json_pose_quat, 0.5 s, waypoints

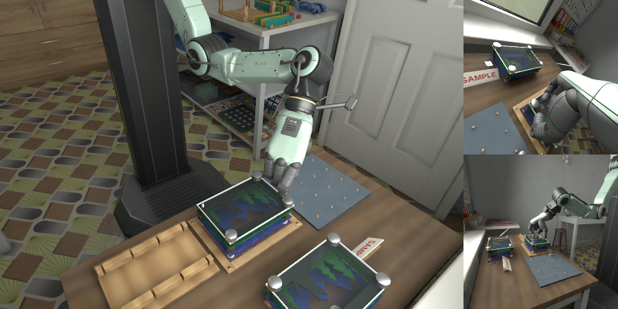R 712 8 825, -1 0 -100, 47 -88 0, 18, tips 22 30 128, 23 82 130, 8 53 89, -13 48 80. Base. Camera 1057 -388 1304, -65 45 -61, 57 82 1
{"arm": {"position": [0.712, 0.008, 0.825], "rotation": [0.000, -0.970, -0.245, 0.003], "gripper": 0.018, "thumb": [0.022, 0.030, 0.128], "index": [0.023, 0.082, 0.130], "middle": [0.008, 0.053, 0.089], "ring": [-0.013, 0.048, 0.080]}, "base": [0.000, 0.000, 0.000]}

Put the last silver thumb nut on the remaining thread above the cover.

{"arm": {"position": [0.692, 0.024, 0.817], "rotation": [0.003, -0.863, -0.505, 0.002]}}
